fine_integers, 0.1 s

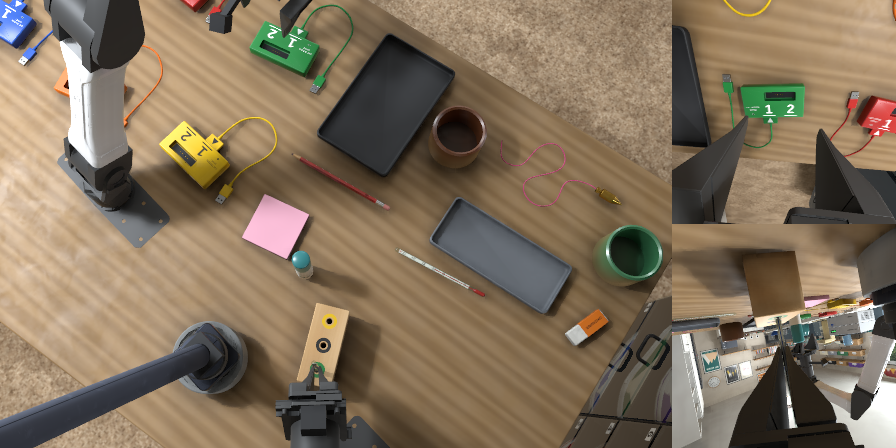R 91 -127 96, 61 66 -44, -73 68 1, 6. L 396 295 111, 1 0 -100, -10 99 0, 75. Camera 107 -165 1002, 16 18 -97, 71 -70 -1
9144,-12664,9556,-8232,18993,5190,591,39618,29532,11087,-1585,31300,-59,7500

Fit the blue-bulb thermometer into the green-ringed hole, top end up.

9130,-12641,8988,-8277,18994,5188,361,39615,29522,11086,-1580,31301,-59,7500
